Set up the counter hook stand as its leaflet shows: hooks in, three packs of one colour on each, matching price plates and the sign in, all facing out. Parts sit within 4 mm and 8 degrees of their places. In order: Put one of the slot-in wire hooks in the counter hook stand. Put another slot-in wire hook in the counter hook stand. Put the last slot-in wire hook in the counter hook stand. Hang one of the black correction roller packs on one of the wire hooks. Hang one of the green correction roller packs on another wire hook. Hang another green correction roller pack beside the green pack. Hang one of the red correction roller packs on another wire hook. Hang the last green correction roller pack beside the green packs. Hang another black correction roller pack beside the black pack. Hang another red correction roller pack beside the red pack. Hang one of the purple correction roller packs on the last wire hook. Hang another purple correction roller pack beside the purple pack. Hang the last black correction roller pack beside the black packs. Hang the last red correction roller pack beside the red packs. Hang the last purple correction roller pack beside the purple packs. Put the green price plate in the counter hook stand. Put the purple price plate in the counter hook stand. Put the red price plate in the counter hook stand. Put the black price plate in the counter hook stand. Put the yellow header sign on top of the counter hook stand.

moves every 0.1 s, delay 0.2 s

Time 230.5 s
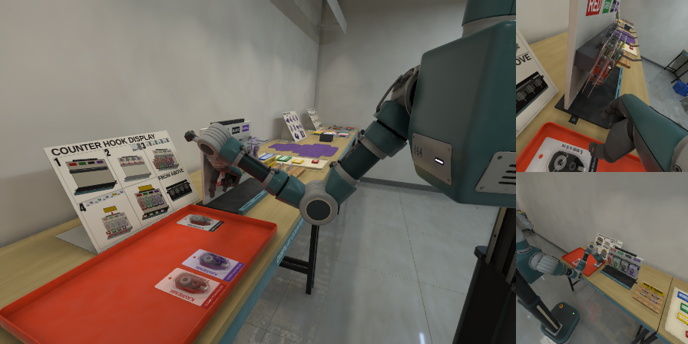C517 R465577445483598508545501589032t515514624i515580625m506543574r490541566l479539559e535561406

R484517490497496493500
R493516495498498497500
R499511498
hold
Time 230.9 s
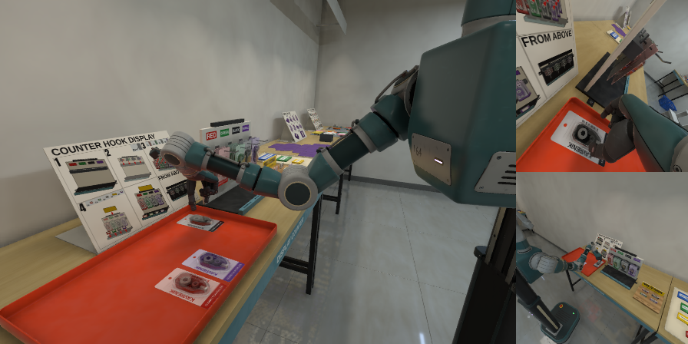C517 R455584438499600501538499592032t515514624i515580625m506543574r490541566l479539559e527554403

hold
hold
hold
R501505499
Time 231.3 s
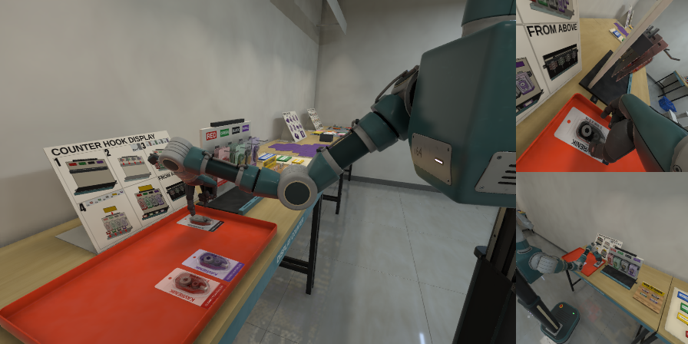C517 R455586438499600501538500593032t515514624i515580625m506543574r490541566l479539559e527555403

R501512498
R501516498
R501516498
R501515499
R501513499
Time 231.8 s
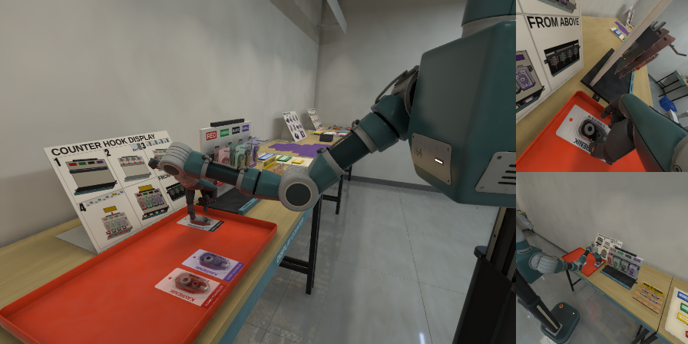C517 R455591438499600501538500593032t515514624i515580625m506543574r490541566l479539559e528556402

R501507499
hold
hold
Rt500506500i500495500
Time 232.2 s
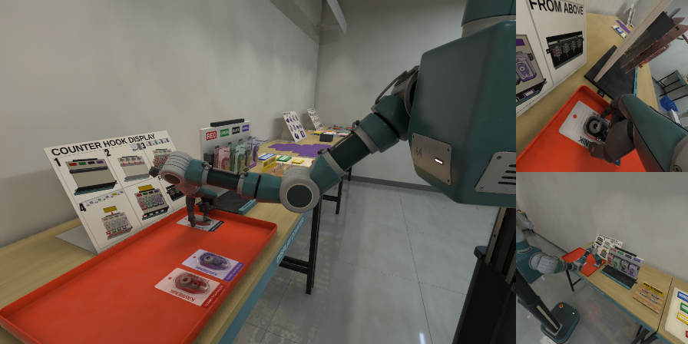C517 R455596438499600501538500593033t515514624i515580625m506543574r490541566l479539559e529556402

hold
Ri500499500
Ri501496500
Rt500507499i501491499m500500498r500500499l500500499
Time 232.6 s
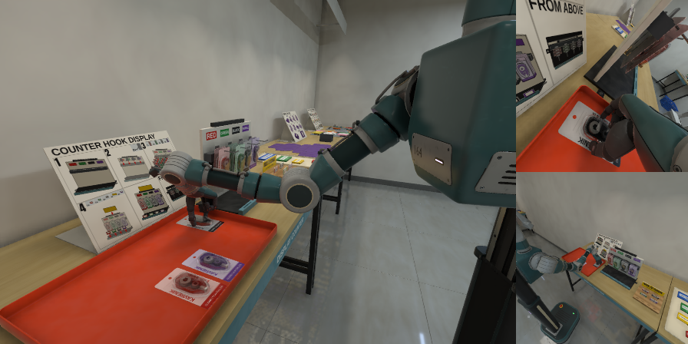C517 R455595438499600501538500593029t515517625i515579626m506543574r490541566l479539559e529556402

Rm500500497r500500497l500501498
Rm500500497
Rt500507499i501492499m500500497r500500497l501501498
Rt501508499i501492499l501500498
Rt501509499i501491499m500500498r500501498
Rt501511498i501490498m500501498r500501498l500500498
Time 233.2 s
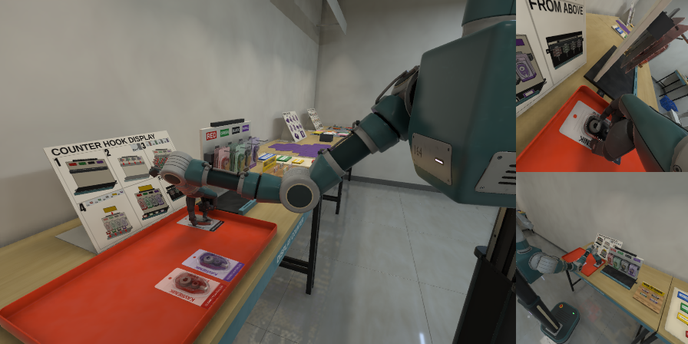C517 R455595438499600501538500593024t515520624i515574625m506543570r490541562l479540556e529556402

R501495499t501512498i501488498m500501498
R501486499t500513498i501487498m500501498r500500498l500501498
R504476500501500502500t500514497i501486497m500500498
R509469500501500505500t501516497i502484497m500500498r500501498
R520471502501501510500t501517496i502483496m500500498l500500499
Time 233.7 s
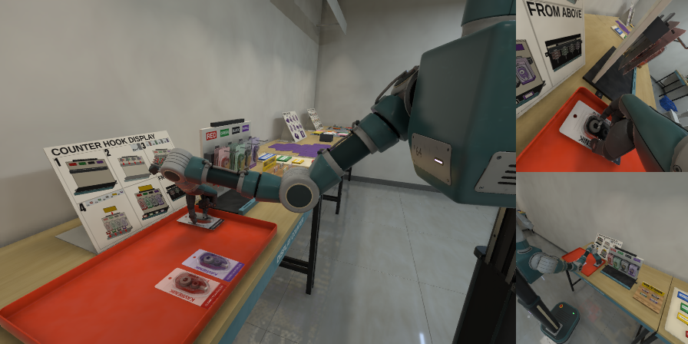C517 R455591438498600501538500593024t515520624i515574625m506544567r490541559l479541554e529556402

R532475504501502517500t501518496i502482496m500500498
R544480506501503523500t502519496i502481496r499501498l500501499e550537501
R551480507502504528500t502520495i503480495m500500498l500501499e559538498
R555480509503504530500e565535494
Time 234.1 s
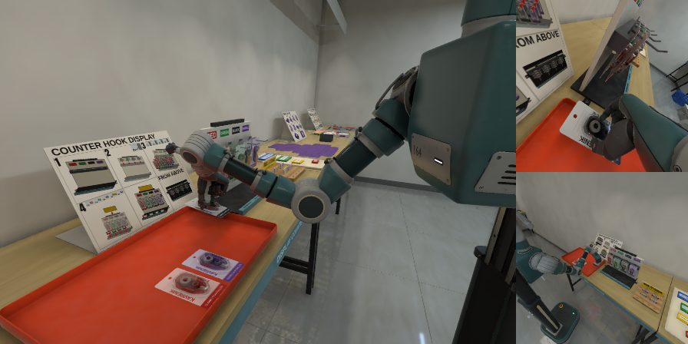C517 R466580440476597501539508592023t515521624i515573625m506544565r490542558l478541553e542567403

R556481512504505531500e568530490
R554482520505506530500e572522497
R551484529507507529500e579514514
R546486538509508528500e585503532
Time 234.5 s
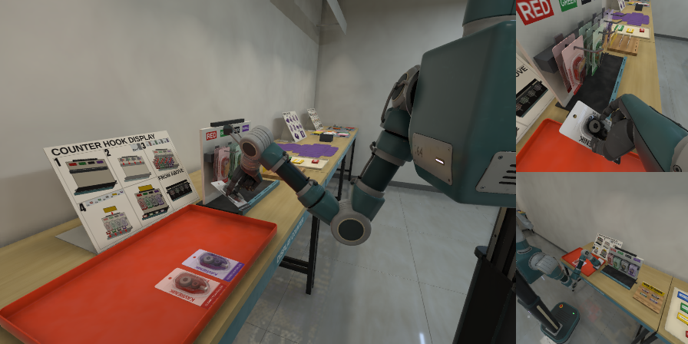C517 R484573445442581505538521590023t515521624i516573625m506544563r489543557l478542552e563578401

R540489544510508526500e579496529
R534491548511508524500e564493511
R530492550513508522500e549494496
R526492553517507520500e536494491
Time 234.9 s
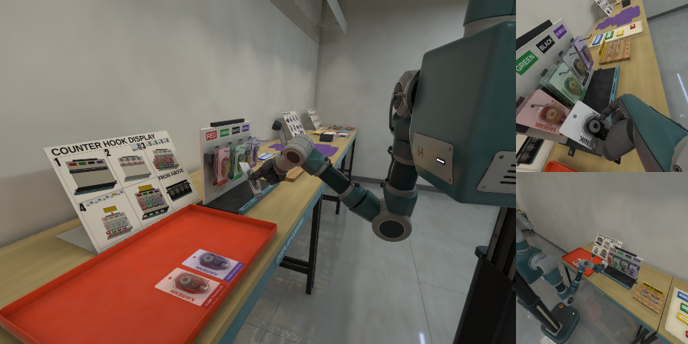C517 R500567462417552519538527589023t515521624i516573625m506544563r489543557l478542552e595580411

R523492555520506519500e522497490
R519493555522505518500e506501489
R515493553522504516500
R509495546520503513500
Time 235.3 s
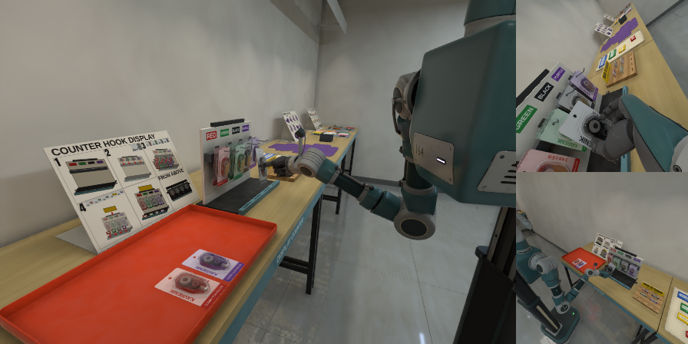C517 R510561488408515536538516591023t515521624i516573625m506544563r489543557l478542552e612578409

R503497537516503510500
R496499527511502507500
R489500517
R489500509502501501500
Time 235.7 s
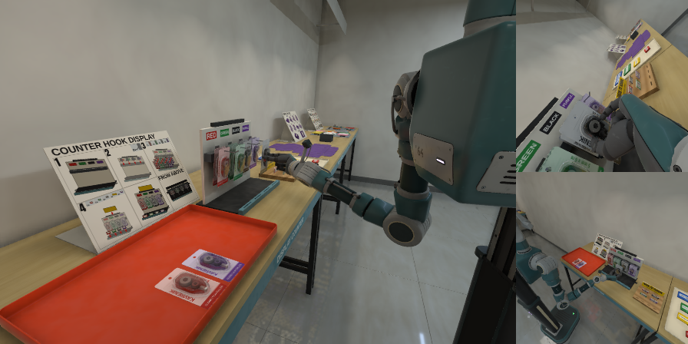C517 R511558505408491539539502592023t515521624i516573625m506544563r489543557l478542552e599581404

R494500503
R499500500
hold
hold
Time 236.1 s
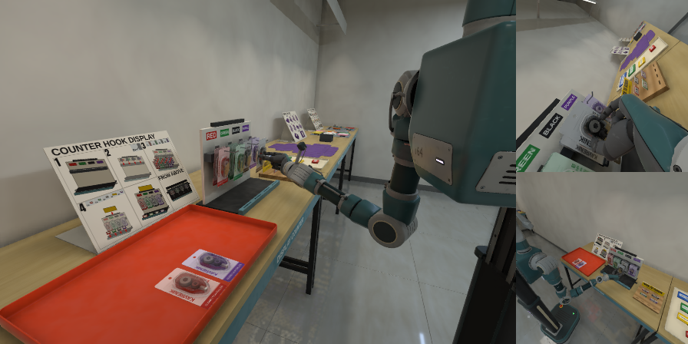C517 R508558508409490540540501592023t515521624i516573625m506544563r489543557l478542552e594582405

R500499499
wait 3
R497501500499500501500t503520495m500501499r500500499l500500499
R494503500498501501500
R493503501
R494502501
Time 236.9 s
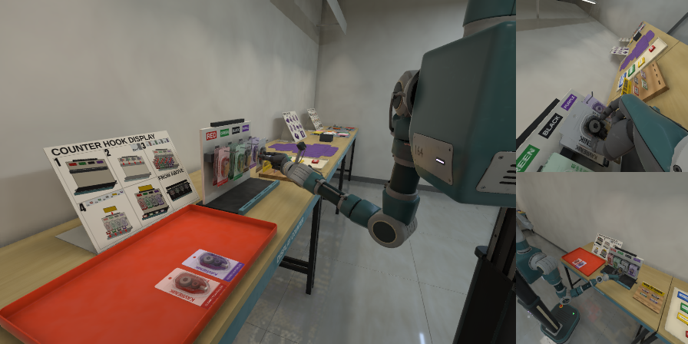C517 R507559508409490540540501592023t515521624i516573625m506545563r489543557l478542552e593582405

R496502501
R497502501
hold
hold
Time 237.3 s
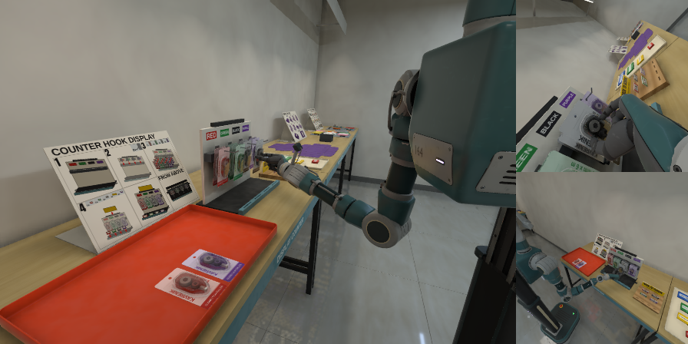C517 R504560509409490541541503591023t516521624i516573625m506545562r490543556l478542551e588582404

R500499499
hold
hold
R498501500
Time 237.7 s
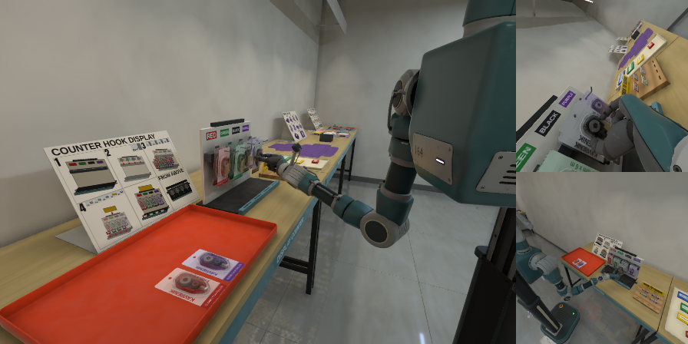C517 R504560509409490541541503591023t516521624i516573625m506545562r490543556l478542551e588582404

R494503502501500499500
R491503504
R489502505501500499500
R487500505
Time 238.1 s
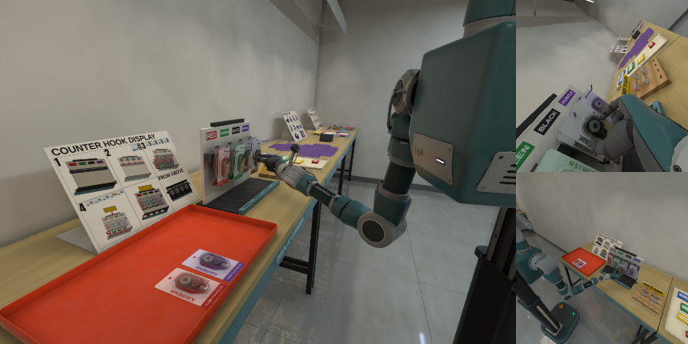C517 R501562510409490541541501591023t516521624i516573625m506545562r490543556l478542551e584582404

R486499506
R489500504
R494502502
hold
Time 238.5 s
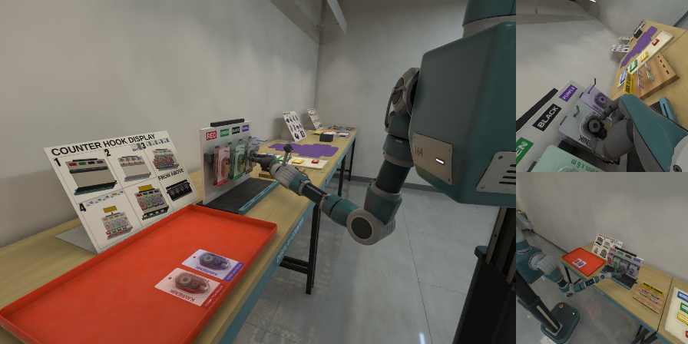C517 R496562513409491541541500591023t516521624i516573625m506545562r490543556l478542551e578581405

hold
hold
hold
Rt500511498i501489498
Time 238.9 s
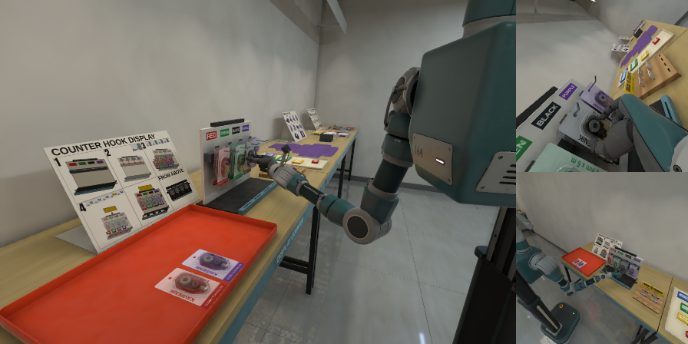C517 R495562513409491541541501591023t517521624i516573625m506545562r490543556l478542551e576581405

Rt500501500i500499500
Rt500499500i500501500
Rt500499500i500501500
Rt500498500i500502500
Rt500498500i500502500
Rt500498500i500502500
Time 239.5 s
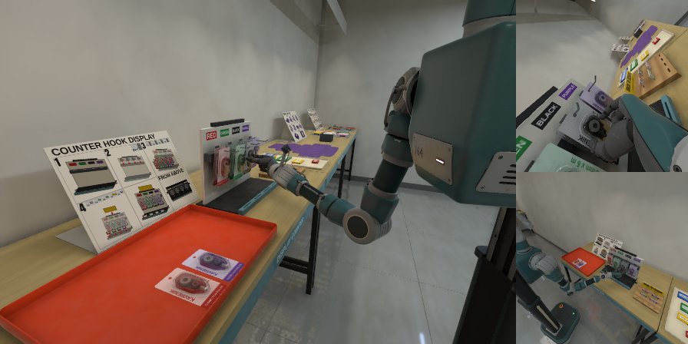C517 R495563513409491541541501591027t517519624i516576625m506545562r490543556l478542551e576581405

Ri500501500m500499503r500499502l501499502
Rt499499500m500498507r500499504l501498503
Rm500498508r501497505l501498506
Ri499500500m500499507r500499506l500500504
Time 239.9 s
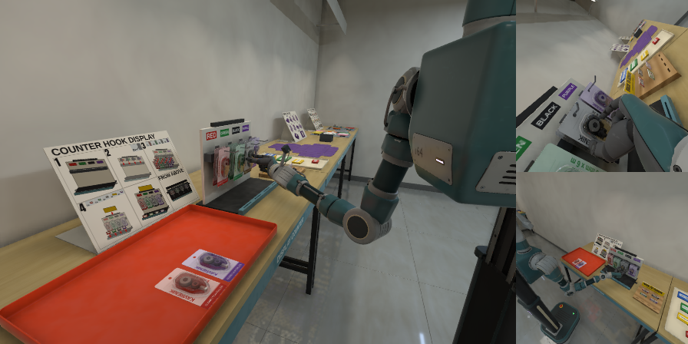C517 R495563513409491541541501591029t517517624i516577625m506545564r490542557l478541552e576581405

Rt499499500m500500505l500500502
Rr500501503l500500502
R505499497r500500502
R515500492r500500502
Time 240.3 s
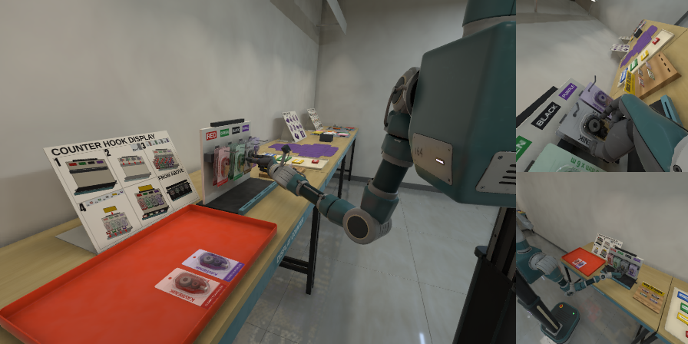C517 R495563513409491541541501591029t516516624i515577625m506543573r490541563l478540557e576581405

R526501485500499499500t499498500i500502500m500500501l501500501
R534501477501498498500
R532500471503497494500t500498500
R520501465504494489500t500499500l500499501e556496496
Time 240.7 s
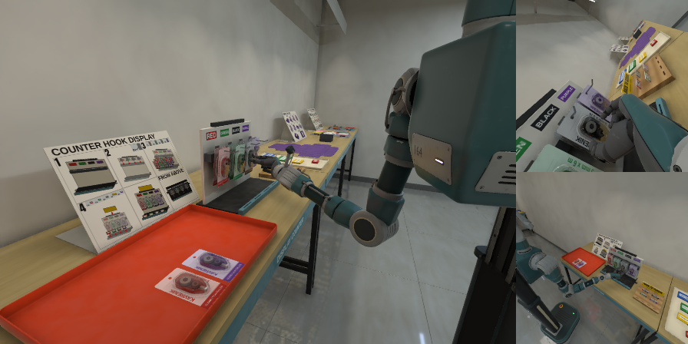C517 R502563509409492540540500592031t515515624i515578625m506543574r490541566l479540559e588582402

R505500460506490484500e562490510
R492499455508486478500e564482526
R484500450510484475500e560475538
R481500447512482473500e553469547
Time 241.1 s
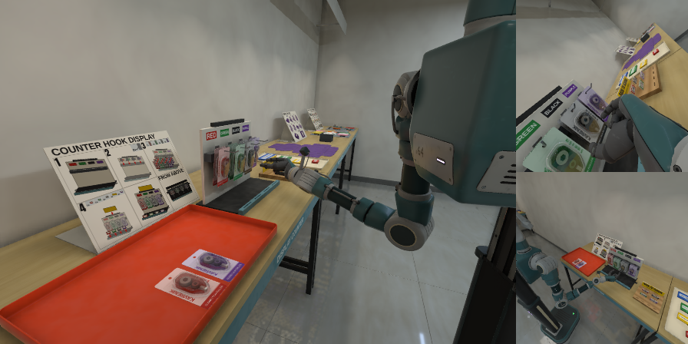C517 R509564494405506531530488595032t515514624i515579625m506543574r490541566l478539560e612579405

R481501447513480474500e542464553
R481501447514478475500e531460558
R481502448515477476500e520457562
R481502449516475477500e508453565
